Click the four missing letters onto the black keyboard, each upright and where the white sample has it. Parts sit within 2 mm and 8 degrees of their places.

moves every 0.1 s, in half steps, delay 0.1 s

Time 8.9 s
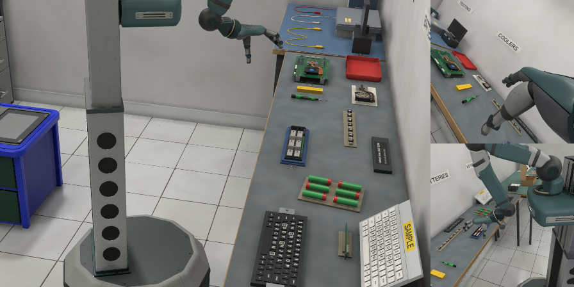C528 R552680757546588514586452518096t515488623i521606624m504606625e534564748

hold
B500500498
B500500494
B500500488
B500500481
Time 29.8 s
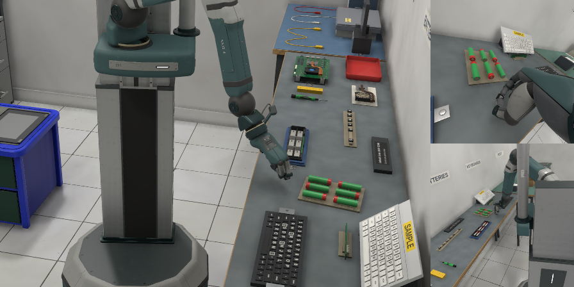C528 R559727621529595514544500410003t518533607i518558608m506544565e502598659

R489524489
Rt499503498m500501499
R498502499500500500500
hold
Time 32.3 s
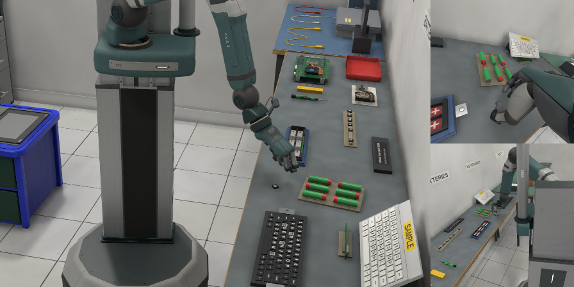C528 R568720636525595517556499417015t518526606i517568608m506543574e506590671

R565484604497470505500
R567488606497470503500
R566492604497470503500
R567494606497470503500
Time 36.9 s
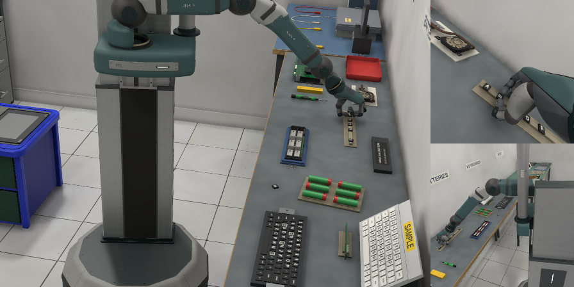C528 R631728736508598516599494490005t518532606i518559608m506543574e529625719

Rt500501500i500499500
Rt500501499i500498499m500500499
Rt500502498i500497498m500500497
hold
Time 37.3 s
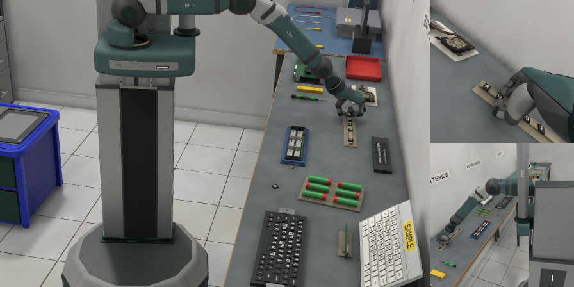C528 R631728736508598516599494490003t518532606i518559608m506543573e529625719

Rt501503499i501496498m500500497
Rt500503499m500500497
Rm500500497
Rm500500497
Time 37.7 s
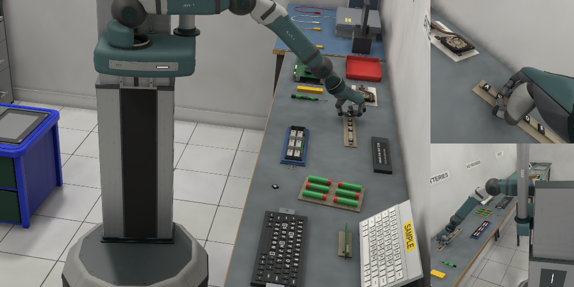C528 R631728736508598516599494490003t518533606i519559608m506544569e529625719

R499494498
R496484493m500500497
R487470477500504500500
R472462454500506500500
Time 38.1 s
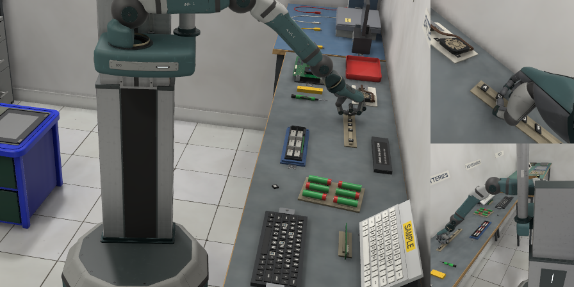C528 R629725733508598516599494489003t518533607i519559608m506544566e528620718

R457462429500512500500m500501499
R447468409502516499500
R441474400504520501500
R439480394504522501500
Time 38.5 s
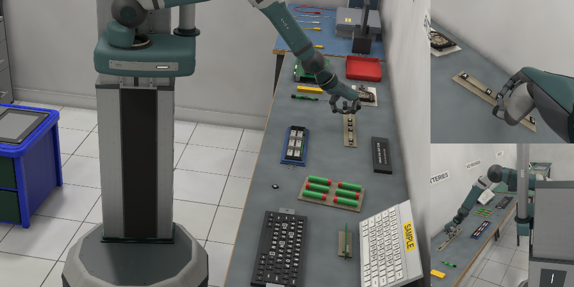C528 R619718715510598516597493478004t518533607i519559608m506544565e524604710

R439486393504524501500
R439490393504526501500
R439492393506526500500
R438496391504526501500
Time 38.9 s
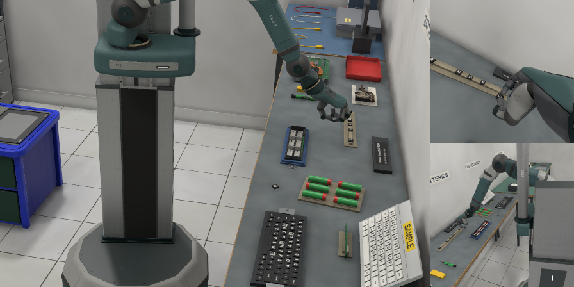C528 R604715690515597518590494457003t518533606i519559608m506544565e519595699

R438498391504528501500
R436500391506528500500
R436502391506528500500
R438502391504528499500
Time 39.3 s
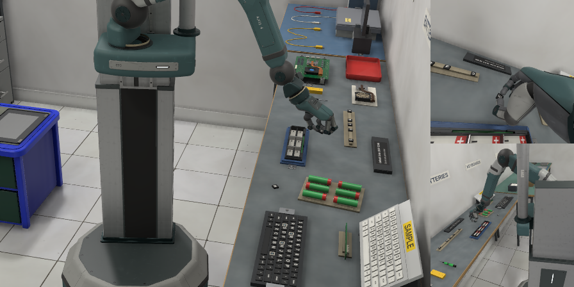C528 R592715670518596519580496441003t518533606i519559608m506544565e514590688

R438506391504528499500
R436508391504530499500
R437508393506530498500
R436510391503530497500
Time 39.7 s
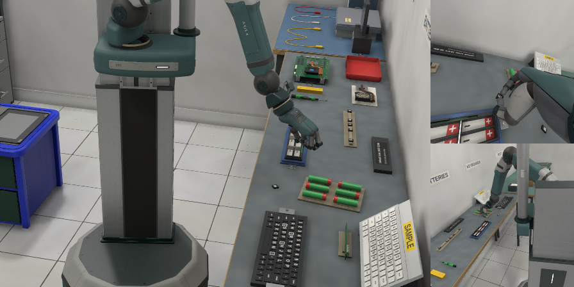C528 R579716647524595518565498424003t518533606i519559608m506544565e508590676

R436514391503530497500
R436518391503530497500
R437522393503530497500
R437526395503528497500
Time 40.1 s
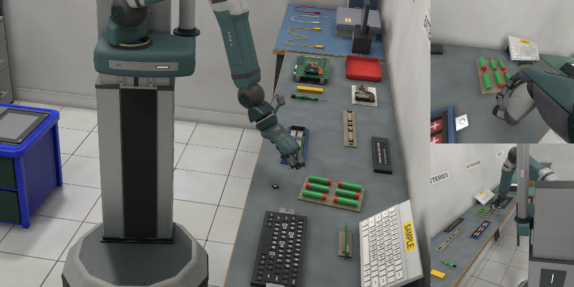C528 R566720624530594515546499411003t518533606i519559608m506544565e503593664

R441532402502524499500
R447540413500520500500
R459542437500514500500
R475536463500508500500
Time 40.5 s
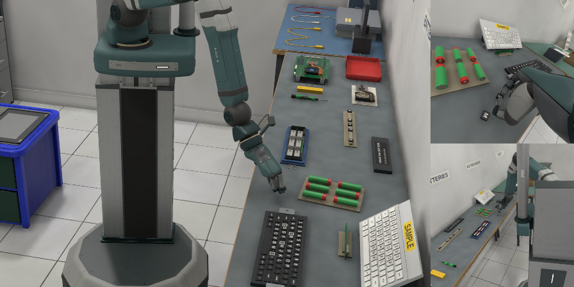C528 R555728606533594512532500405003t518533606i519559608m506544565e499601654

R489524482
hold
hold
hold
